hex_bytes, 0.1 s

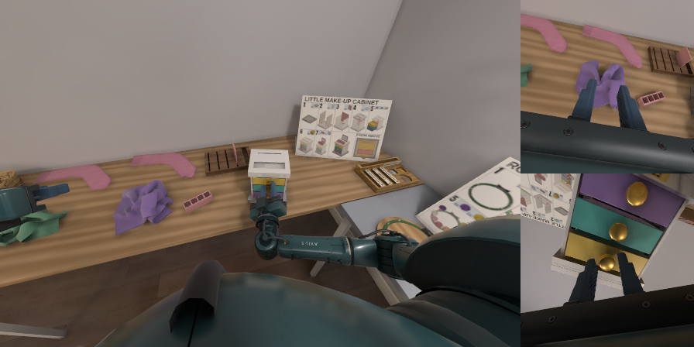R 29 463 410, 5 0 100, -83 55 5, 29. L -455 289 246, -13 56 82, 99 -1 16, 30. Base. Head -15 44. Camera 587, 0 69 72, 100 0 0

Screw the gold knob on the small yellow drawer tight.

7FB7FF7FE7FC7F9562BC0800800800800800800BAD800800800800800
